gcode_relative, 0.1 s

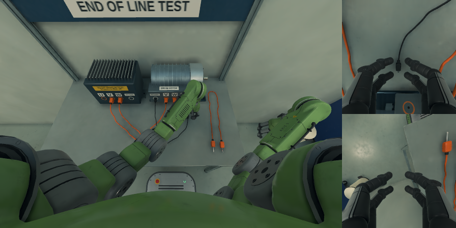R 340 -492 126, 0 0 -100, 30 95 0, 26, tips 18 -21 146, 18 21 146, -18 21 146, -18 -21 146. L 490 -109 61, 4 1 -100, -1 100 1, 23, tips 19 19 147, 18 -20 147, -18 -20 147, -18 20 147. Base. Head 0 61. Camera 99 -3 775, 49 0 -87, 0 -100 0

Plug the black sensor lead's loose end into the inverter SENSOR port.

T2 G91 G1 X0.4 Y-0.1 Z-0.1 A-0.1 B-0.3 C0.0 S23.4
